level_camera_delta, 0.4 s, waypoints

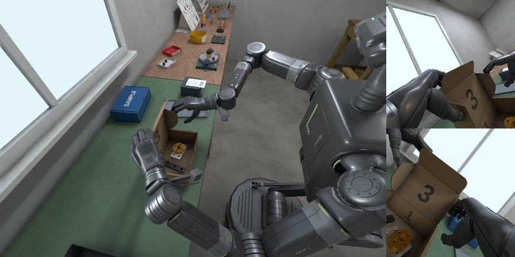R -60 547 551, -63 77 -4, -77 -63 -5, 52, tips 15 14 124, 21 81 126, 4 80 125, -13 81 122, -27 83 109. L -139 475 353, -22 63 74, 36 76 -54, 84, tips 16 3 125, 21 -96 126, 4 -96 125, -13 -96 122, -28 -97 106. Base. Camera 1489, 0 74 67, 100 0 0

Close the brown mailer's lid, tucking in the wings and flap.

R501502498500497499501t500500500i500502500m500500500r500500500 L509502498505507507479t499493501i499502500m500501500r500504500l500504502 B500500500
